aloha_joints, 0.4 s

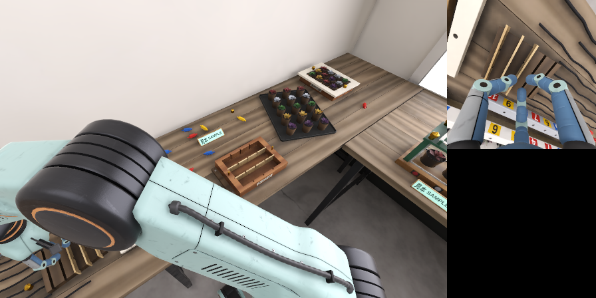R joints -49 44 71 -8 60 -46, 382 465 73, -1 -1 -100, -16 99 0, 19, tips 0 -18 146, 15 9 147, -15 9 147. Torso joints 236. Base. Camera 40 171 657, 53 -33 -78, -52 -85 0
[-0.859, 0.761, 1.244, -0.142, 1.041, -0.809, 0.13, 0.000, -0.018, 0.146, 0.015, 0.009, 0.147, -0.015, 0.009, 0.147, 0.236, 0.000, 0.000, 0.000]

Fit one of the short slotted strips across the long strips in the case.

[-0.856, 0.767, 1.252, -0.142, 1.021, -0.807, 0.13, 0.000, -0.018, 0.146, 0.015, 0.008, 0.146, -0.015, 0.009, 0.147, 0.236, 0.000, 0.000, 0.000]
